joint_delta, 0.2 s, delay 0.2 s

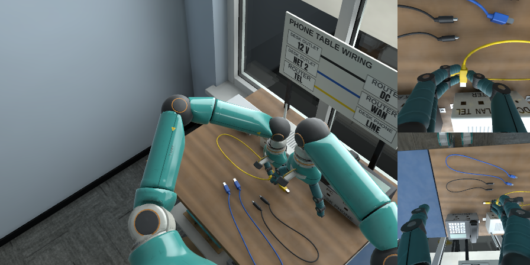R joints 151 37 -81 81 124 -98 -11, 436 56 280, 0 0 -100, 0 100 0, 126, tips 0 -75 146, 12 74 147, -12 74 147. L joints 134 72 -108 97 -70 72 130, 545 234 59, 0 -1 -100, 11 99 -1, 9, tips 0 13 145, 12 -13 146, -12 -13 146. Torso joints 362. Base. Camera -64 -253 1175, 37 54 -76, 78 -62 -7

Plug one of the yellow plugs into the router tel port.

L483467497442505496546491t500479489i500517492m500517492 B500500500
